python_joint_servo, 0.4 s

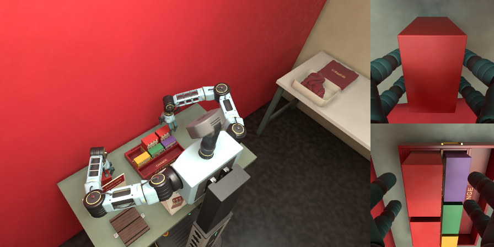R joints 96 36 -107 98 -87 76 61, 478 -131 177, 0 0 -100, -100 -1 0, 77, tips 19 -47 131, 19 47 131, -19 47 131, -19 -47 131. L joints 66 67 -81 99 -102 78 115, 460 341 114, 0 0 -100, 14 99 0, 52, tips 19 34 131, 19 -34 131, -19 -34 131, -19 34 131. Torso joints 818. Base. Camera -325 562 1548, 43 -45 -78, -64 -76 9
right.servo_j([1.674, 0.627, -1.872, 1.711, -1.519, 1.326, 1.058])
right.gripper.move(0.077)
right.move_thumb(0.019, -0.047, 0.131)
right.move_index(0.019, 0.047, 0.131)
right.move_middle(-0.019, 0.047, 0.131)
right.move_ring(-0.019, -0.047, 0.131)
left.servo_j([1.147, 1.168, -1.421, 1.732, -1.779, 1.359, 2.009])
left.gripper.move(0.052)
left.move_thumb(0.019, 0.034, 0.131)
left.move_index(0.019, -0.034, 0.131)
left.move_middle(-0.019, -0.034, 0.131)
left.move_ring(-0.019, 0.034, 0.131)
torso.move(0.818)
base.move(0.000, 0.000, 0.000)

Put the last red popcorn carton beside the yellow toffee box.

right.servo_j([1.673, 0.627, -1.873, 1.709, -1.520, 1.324, 1.058])
right.gripper.move(0.078)
left.servo_j([1.238, 1.097, -1.441, 1.712, -1.746, 1.426, 1.905])
left.gripper.move(0.036)
left.move_thumb(0.019, 0.028, 0.131)
left.move_index(0.019, -0.025, 0.130)
left.move_middle(-0.019, -0.026, 0.130)
left.move_ring(-0.019, 0.026, 0.130)
torso.move(0.819)
